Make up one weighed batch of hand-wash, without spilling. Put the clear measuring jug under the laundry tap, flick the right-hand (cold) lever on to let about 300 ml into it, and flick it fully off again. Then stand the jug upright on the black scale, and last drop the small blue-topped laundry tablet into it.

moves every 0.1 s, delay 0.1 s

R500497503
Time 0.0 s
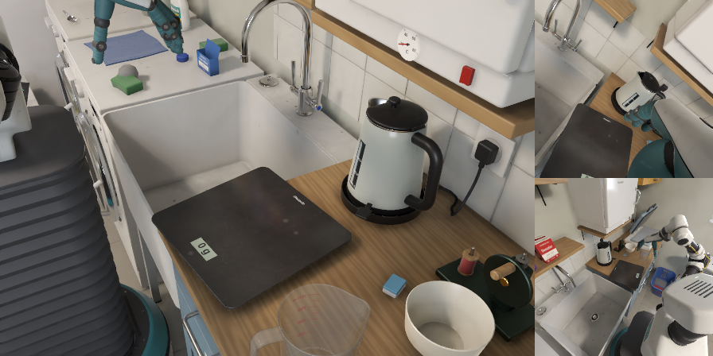C537 R449578433500600500588500547096t515488623i521606624m504606625r487607622l472604602e396580368

R501497503
R503496502500501499500
R507494501501502499500
R513492499501503498500
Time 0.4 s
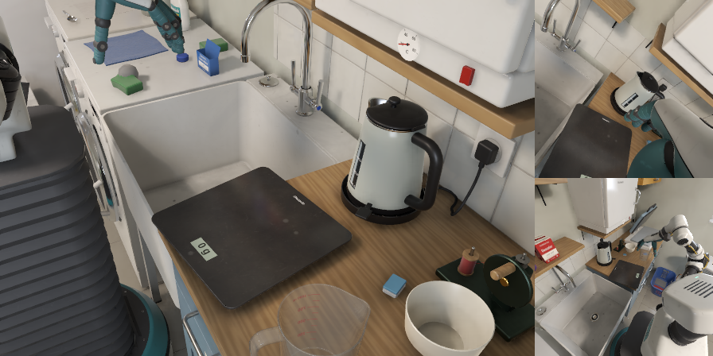C537 R450577433501600500589499546096t515488623i521606624m504606625r487607622l472604602e397581368

R519491497502504497500
R523490495502506496500
R529489493503508495500
R534488489503510495500
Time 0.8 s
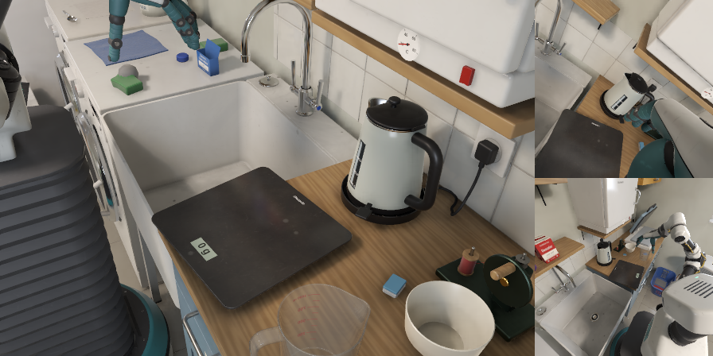C537 R459574430506600504592493538096t515488623i521606624m504606625r487607622l472604602e401582369

R537489488504511495500
R540491485504513494500
R543493481504514494500
R546496478504516495500
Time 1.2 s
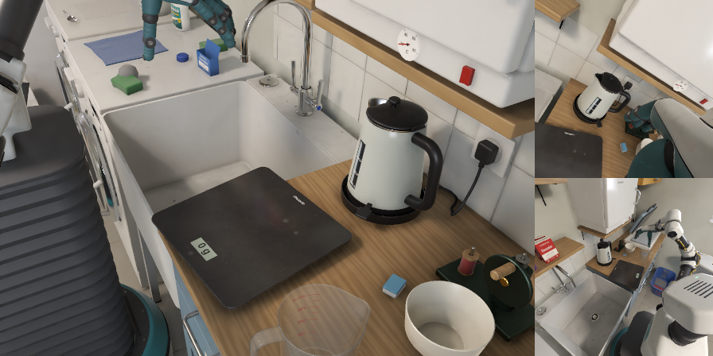C537 R473572424513599508596485524096t515488623i521606624m504606625r487607622l472604602e407585370

R548501475504518496500
R547505472503520496500
R546510470503521496500
R545515467502522497500
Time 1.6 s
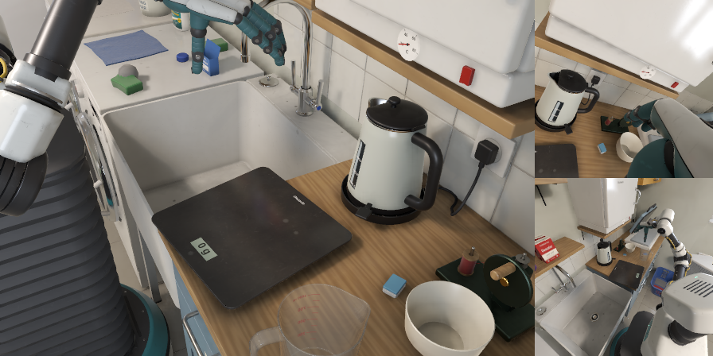C537 R494574411521597509598479495096t515488623i521606624m504606625r487607622l472604602e418594375

R543522466501522499500e526529516
R539528464499523500500e521527515
R534533464498524501500e520529516
R529537465497525501500e517529515
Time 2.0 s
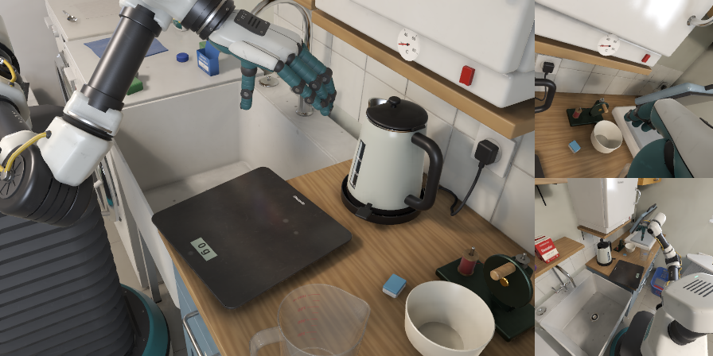C537 R508584398523597504593479470096t515488623i521606624m504606625r487607622l472604602e426602379

R524539466496524502500e514528515
R518542468495523503500e512528515
R512542470494522504500e510527515
R507542473493521505500
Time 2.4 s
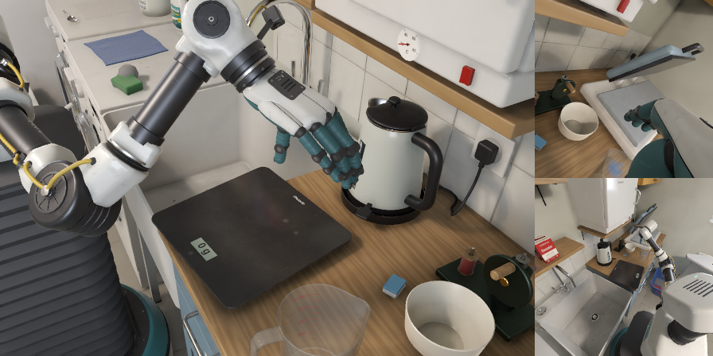C537 R517600384519598493579480443096t515488623i521606624m504606625r487607622l472604602e432613385

R503540476492519505500
R499539480491517505500
R496536482491516505500
R494531485492514505500
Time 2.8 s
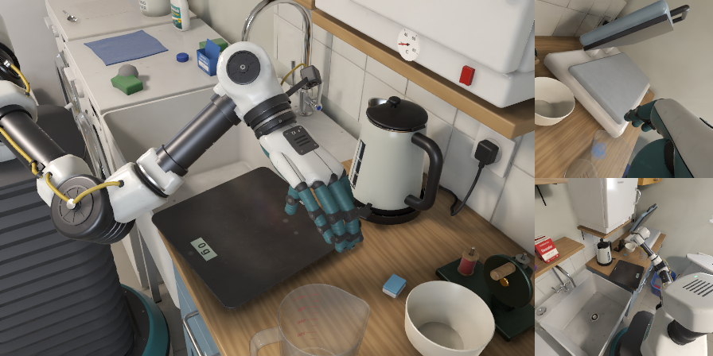C537 R518617374509597479564478426096t515488623i521606624m504606625r487607622l472604602e435623391

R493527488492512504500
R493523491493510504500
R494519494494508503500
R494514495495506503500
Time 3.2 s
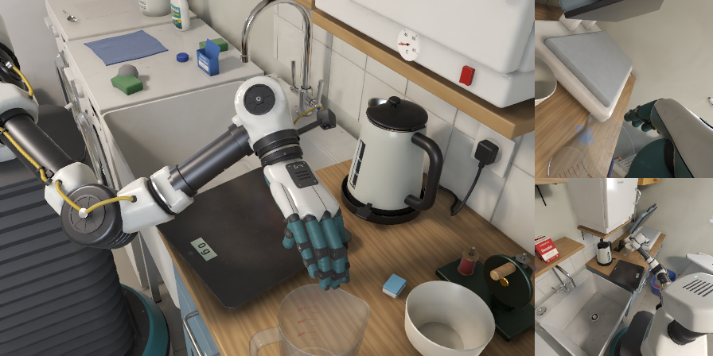C537 R516628368498595468552474419096t515488623i521606624m504606625r487607622l472604602e435631396

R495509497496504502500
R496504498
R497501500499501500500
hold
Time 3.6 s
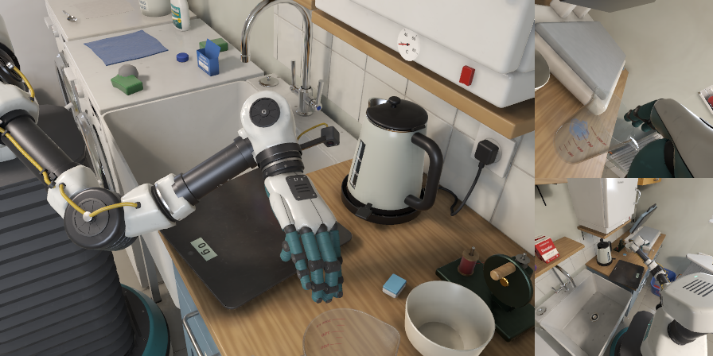C537 R515632367495593465550472418096t515488623i521606624m504606625r487607622l472604602e435633397

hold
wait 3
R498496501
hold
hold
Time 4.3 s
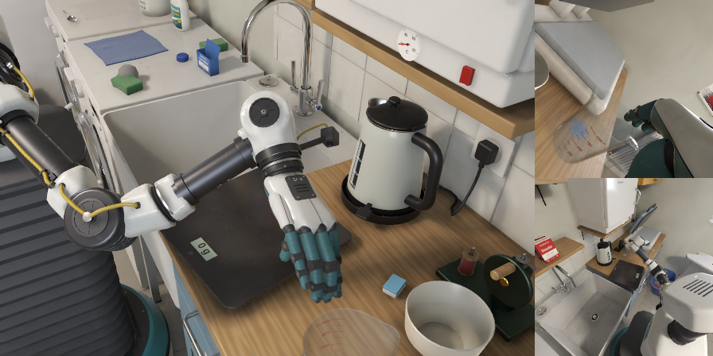C537 R514631367495593465549471418096t515488623i521606624m504606625r487607622l472604602e435633397

R498498501
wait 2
R506497491t500506501i500494501m500493500r500493500l500495503
R514497482t500512501i500488501m500488500r500488500l500491505
R519499477t500512501i500486501m500488500r500488500l500491504
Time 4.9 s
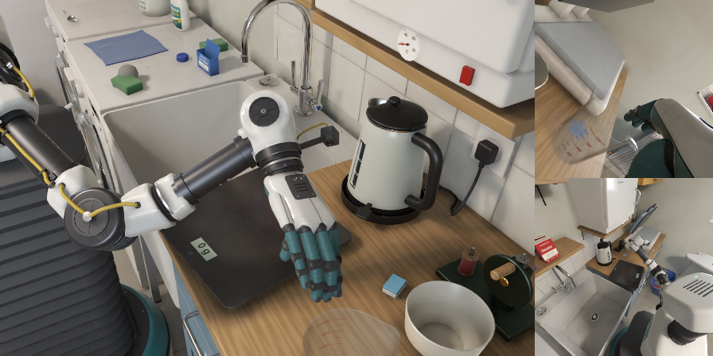C537 R515631366495593465549471418096t515489623i521604625m504605625r488605622l472603603e435633397

R518503478500500500500t500512500i500488500m500488500r500488500l501490504
R513510484t500512500i500489500m500488500r500488500l501492503
R506518492t500512500i500489500m500488500r500488500l500484502
R501523497t500512500i500489500m500488500r500488500l500486501
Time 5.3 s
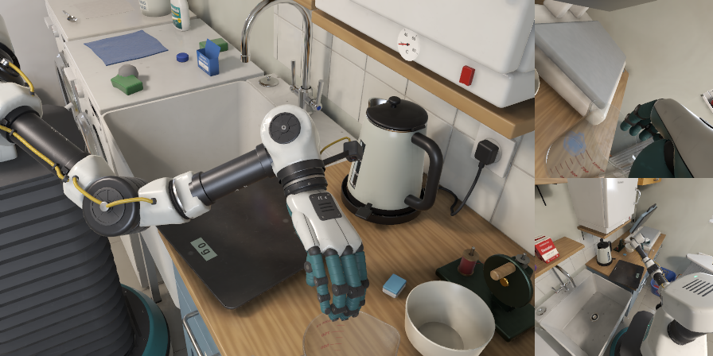C537 R522633358494594465549473417067t515505624i521587626m504588625r488588622l473591608e441631403

R498524499t500511500i500488500m500488500r500488500l500490499
R498521500t500509500i500495500m500495500r500495500l500498499
R498518501t500502500i500495500m500495500r500495500l500497500
R499511501t500503500m500497500
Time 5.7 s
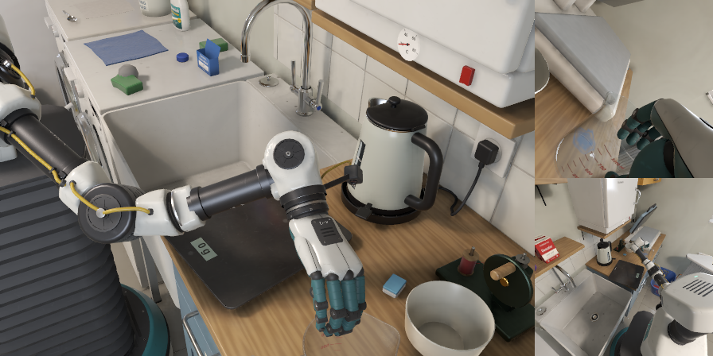C537 R523643357495593465549472418040t515519624i521573626m504574625r488574622l473576609e438634402

Rt500501500m500499500
Rt500508498i500495499m500498499
Rt500503500i500497500m500499500r500495500l500495500
Rt501512497i500493498m500496499
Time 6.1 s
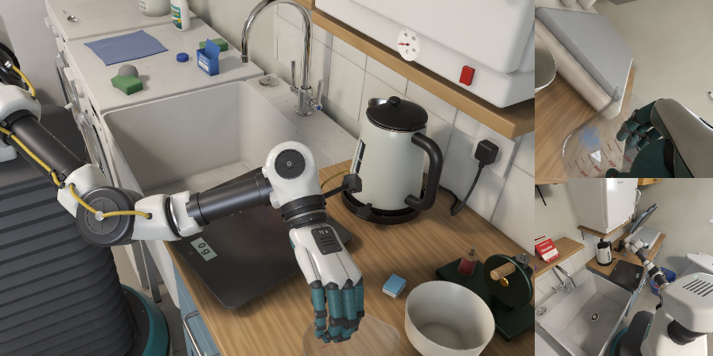C537 R523646357495593465549472418031t515524624i521569625m504572625r488572622l473574609e437636402

Rt500502501i500498500m500496500
Rm500499500
Rt500508498i500495499m500498499
Rt500499500i500500501m500498500
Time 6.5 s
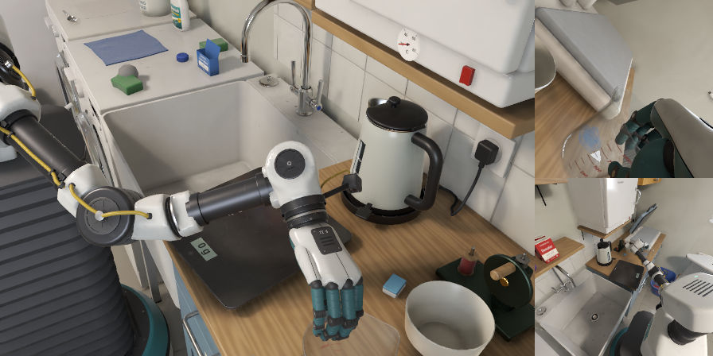C537 R523646357495593465549472418024t515528624i521566625m504568625r488567622l473569609e437635402

Rt500505499i500498500r500495500l500495500
Rt499499502i500499501m500498501
Ri500495500m500496501r500495500l500495500
Rt500501501m500496500r500495500l500494500
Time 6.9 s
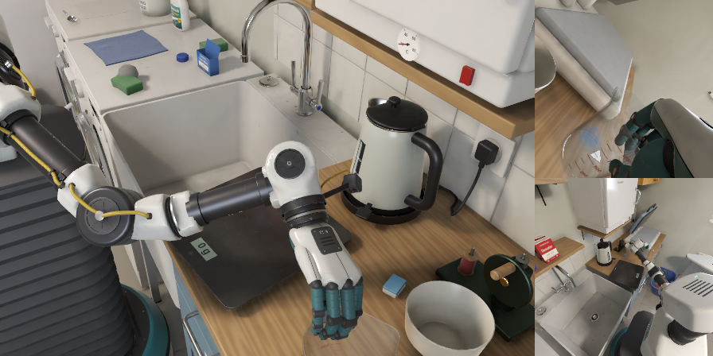C537 R523646357495593465549472418017t515532623i521563625m504566625r488563622l472566609e437635402

Rt500504500i500495500m500495500r500495500l500494500
Rt500505500i500495500m500495500r500495500l500499500
Rt500505500i500495500m500495500r500494500
Rt500505500i500494500m500495500r500495500
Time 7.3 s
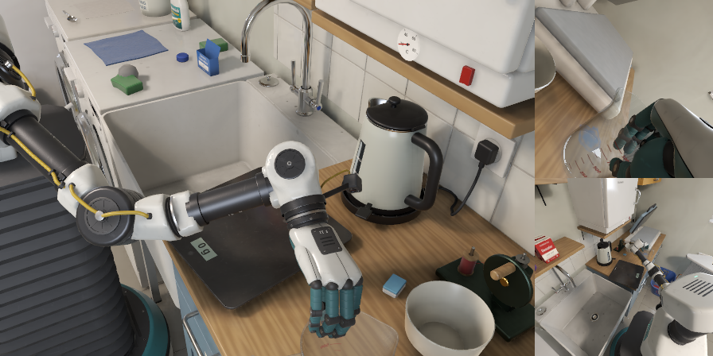C537 R523646357495593465549472418008t515536625i521557626m504560625r488557622l472561610e437635402

Rt500500499i500499500m500495500r500495500
Rt500500499i500500499m500495500r500499500
Rm500495500
Rt501511497i500492498m500499499r500498499l500499500
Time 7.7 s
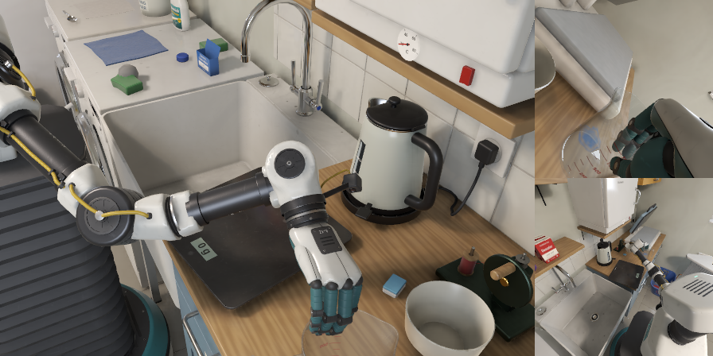C537 R523646357495593465549472418005t515535624i521556626m504554625r487553622l472562610e437635402

Rt502523492i499486495m500497497r500496498l500498499
Rt504532485i498481492m500495495r501495498l500497499
Rm500494497r501494497
Rm500496498l500499500
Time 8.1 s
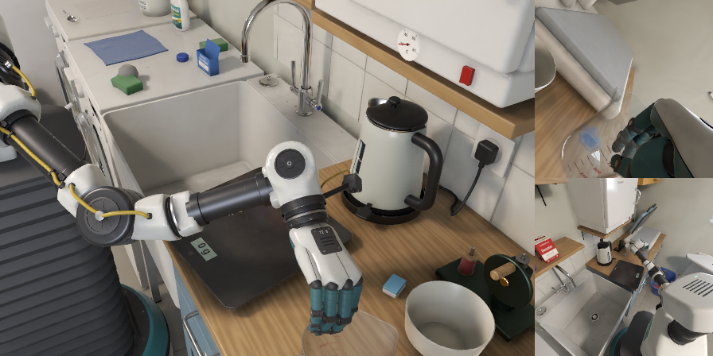C537 R523646357495594465549472418000t517538624i525553625m504551623r487553622l473561609e437635402

R498498500t501532485
hold
Rl499498500
hold
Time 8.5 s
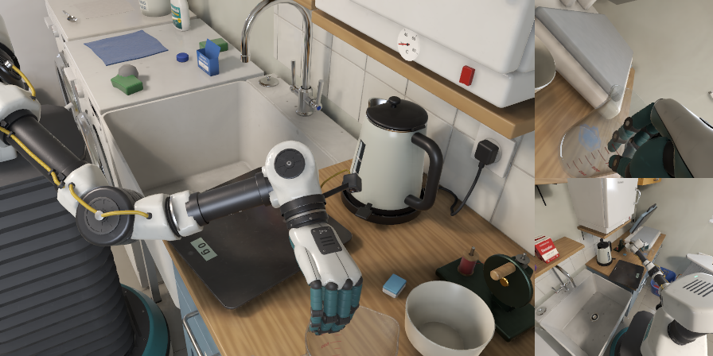C537 R523646357495594465549472418000t517537625i527551625m504550623r488553622l474561609e437635402

R498491501
R498477502
R498465508499498500500t501533484i492483492m501498499
R496460518499495500500
R495465532500490500500
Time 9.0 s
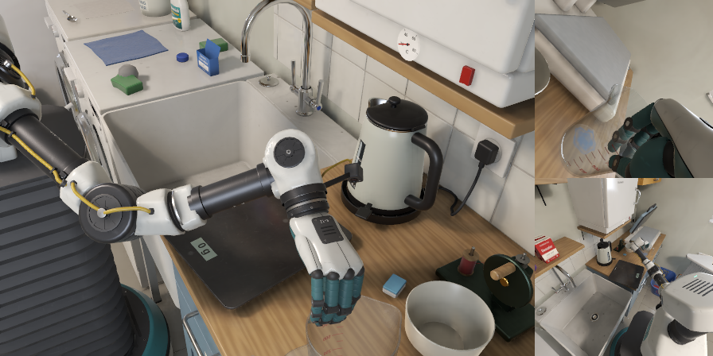C537 R523639358495594465550472418000t517537625i526552625m504551623r487553622l474560609e439633402

R493473545500486499500
R493481554500483500500
R493485558500482500500t501530485l500498499
R493487560500482500500
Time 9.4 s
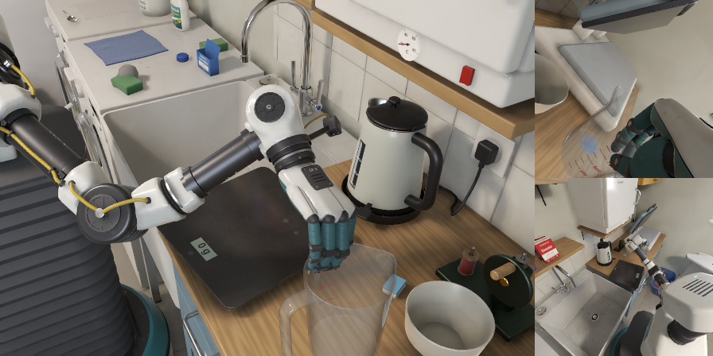C537 R521628376502593464565472430000t517538624i523554626m505551624r487553622l473560609e438635402

R493487559500482500500
R493487559500481500500
R492487559500480500500
R490489558501480500500i497480490l501500500
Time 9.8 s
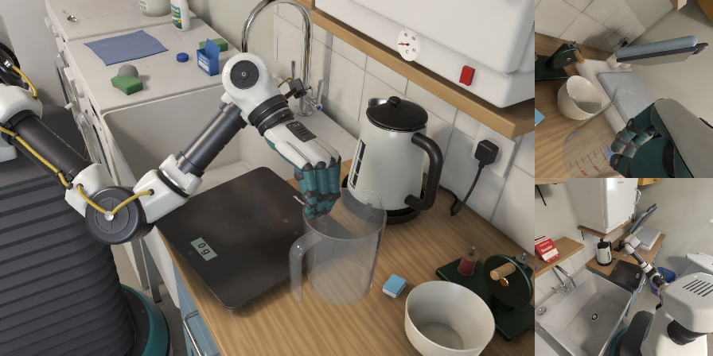C537 R520624397510593465579471446000t517539624i523554626m505551624r487552621l473559609e439639408

R489491556501480500500
R488493553500480500500
R487495549500480500500i500482491r501494497
R486497546500479500500i500482492m500496498l499500500
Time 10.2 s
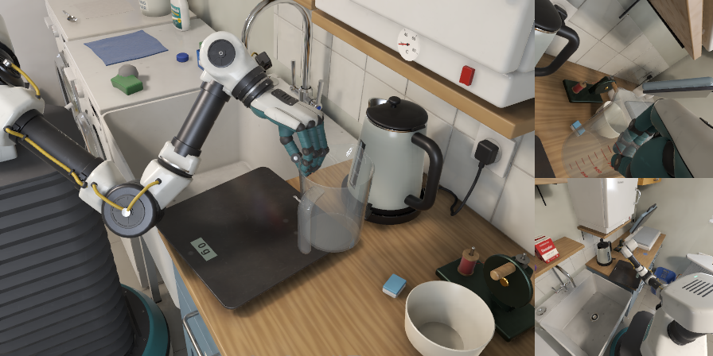C537 R516621421520593470592471473000t515539624i519554625m505551624r487552621l474560609e441646421

R485500541500479500500
R484502537500479500500
R483503533501480500500t501530485i497480490r501495498
R483504531501480500500
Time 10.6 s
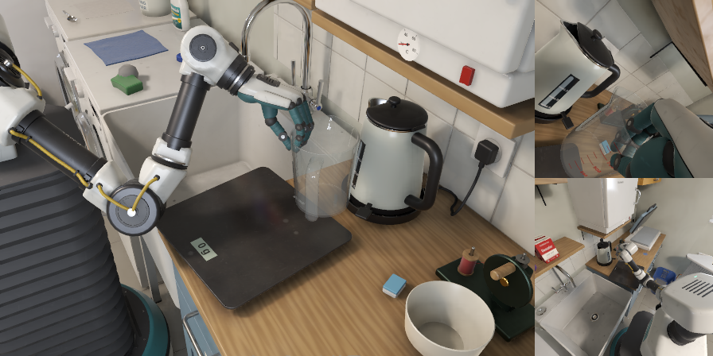C537 R512622436527593476596472496000t516539624i524554626m504551624r487552621l474560609e440649423

R483505530501480500500
R483505530500479500500t502529486i500482492l500499500
R483505529500479500500
R484505529500480500500
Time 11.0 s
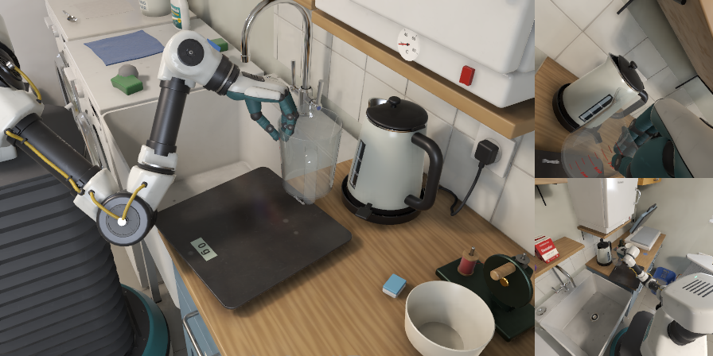C537 R505625449533593485592472526000t515539624i521554626m504551624r488552621l473560609e435651416

R484505529501479500500i497480491l499499500
R485504529501479500500
R484505529501479500500
R484505530501480500500i499481491
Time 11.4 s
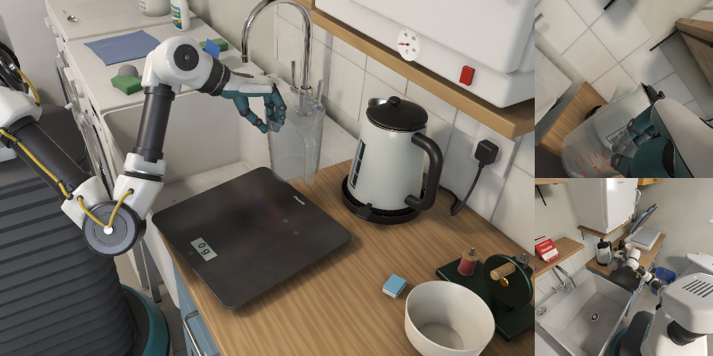C537 R499628460535593495581472551000t515539624i520554626m504551624r488552622l473560609e432650409

R484505530501480500500
R485504530501479500500
R485505530500479500500
R484505530500480500500
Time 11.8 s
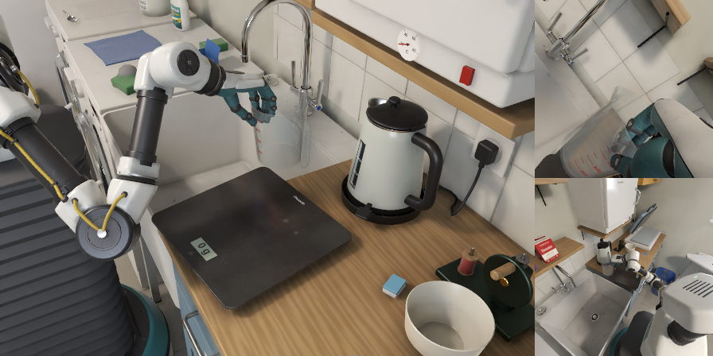C537 R494630471535594504566472569000t516538624i523553626m504551624r488552622l473560609e430651408

R484505531501480500500
R483505531501479500500
R483507531501479500500
R480512530500480500500t500530486i496481491m500497499l500498500
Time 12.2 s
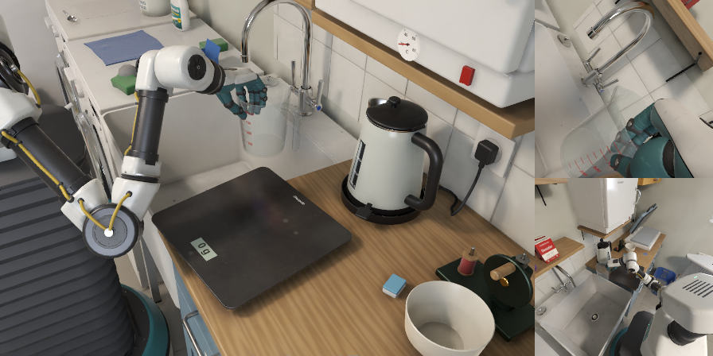C537 R487633484532594515541472587000t516538624i523553626m504551624r488552622l473560609e431656417

R477518528500480500500
R473525526500480500500
R470532524501479500500
R468537523501480500500
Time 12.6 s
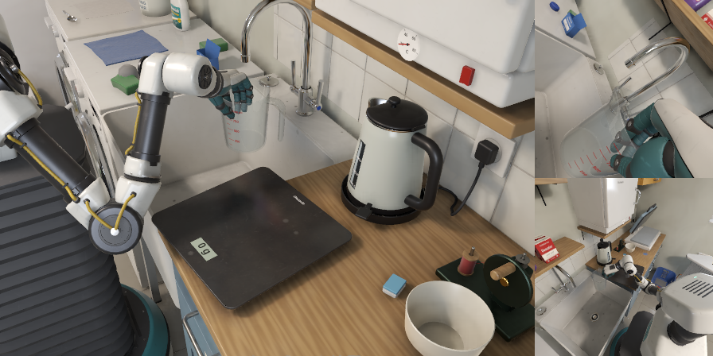C537 R479641494527594522519472594000t516538624i523553626m504551624r488552622l474560609e428662424

R468541522501480500500
R473541522500480500500
R480539523500480500500
R488536525500480500500
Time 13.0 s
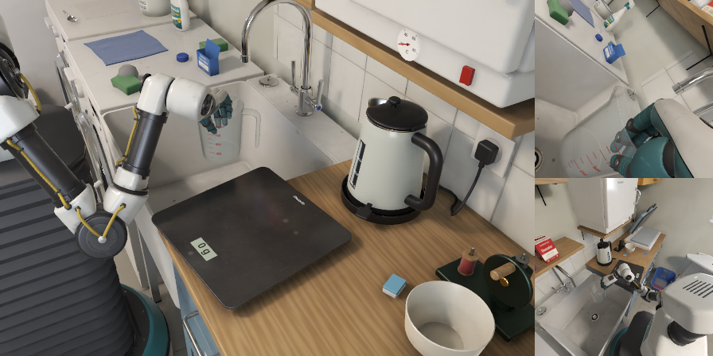C537 R468657503520594529493472596000t516538624i523553626m504551624r488552622l474560609e416672431

R495533527500479500500t500531485i496481490l499497499
R502529528500479500500
R507527529501479500500
R509526529501480500500i499482491
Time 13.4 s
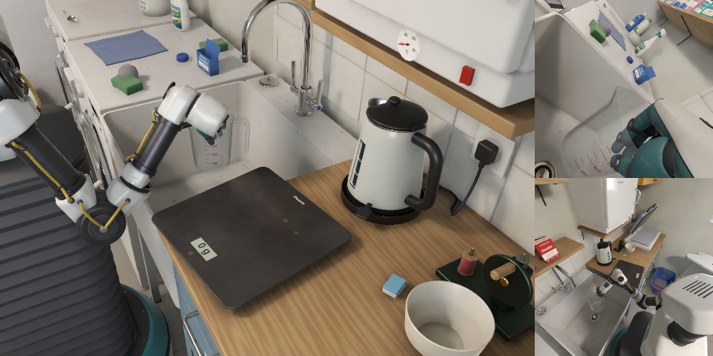C537 R465673515509594534463472589000t515538624i521553625m504551624r488552621l473559609e413675451

R510525529500480499500
R511525530500480499500
R512528531500480500500t502529486i502482493l501499500
R514533530501483500500
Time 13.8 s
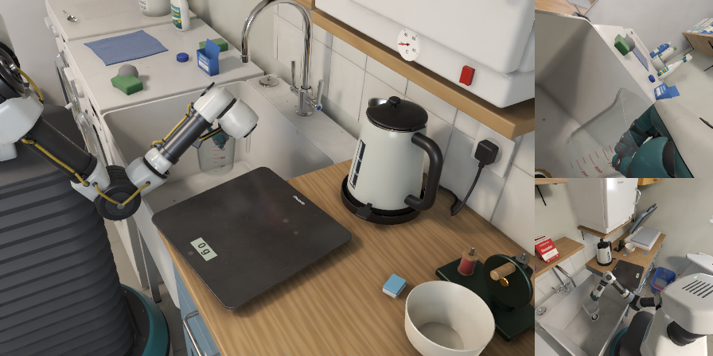C537 R469683525501594535442472577000t514539624i517554625m504551624r488551621l472558609e418671462

R515539527501489499500
R516543521500497499500i499480490
R515544513500506499500
R514541506500512499500
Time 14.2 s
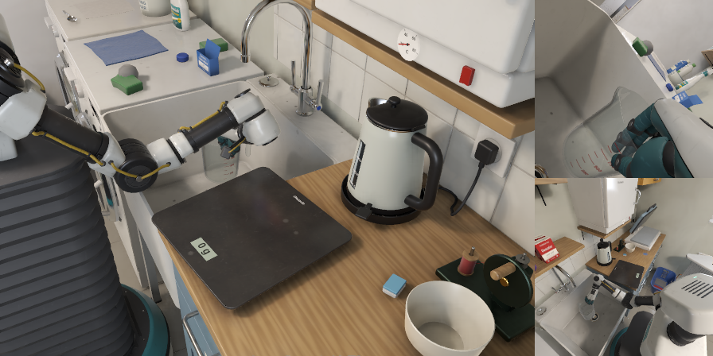C537 R475698536494593535431471566000t515539624i521554626m504551624r488552621l474558609e425662474

R513538501500516499500
R512534498500518499500
R512533497500519499500i500481491r501496498l499498499
R511531497500517499500
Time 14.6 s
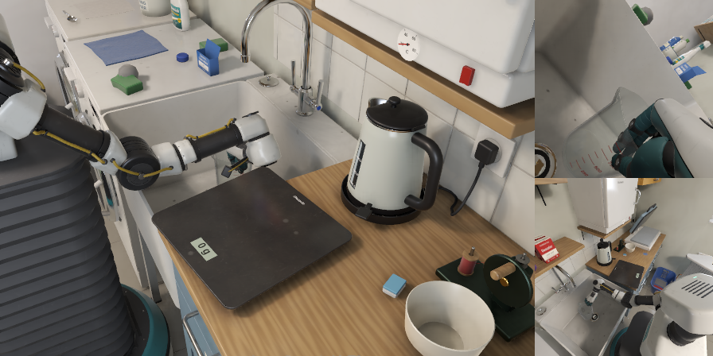C537 R481714537501594535443471577000t515539624i520554626m504552624r488552621l473558609e425662473

R509529498500514500500
R506524499500510500500t501528486m500496498r500497499l499499500
R503519500
R500516500501502499500
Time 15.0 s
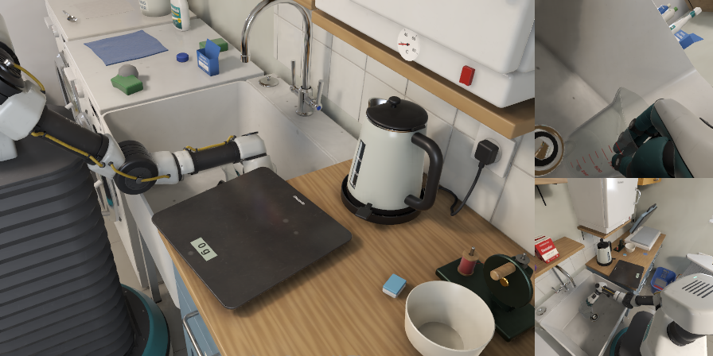C537 R485727537507594534459472587000t515539624i519554626m504551624r488552621l473558609e425663472

R499514499
R499511499t500515494i501490496m500498499r500498499l500499500
Rt500499500i500499500m501500500r501500500l500499500
Rt500498500i499502500m500502500r500502500l500502500
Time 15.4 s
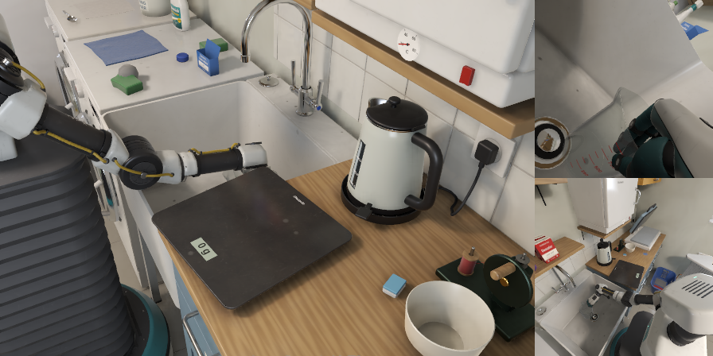C537 R485734537509593535460471587000t515539624i520555626m504552624r488552621l473558609e428659473

Rt500497500i499504500m500505500r500504500
Rt500491500i500511500m499512501r500513500l499508500
Rt500485500i501515500m500515501r500511500l499514500
Rt500489500i501511500m500512501r500513500l500509500
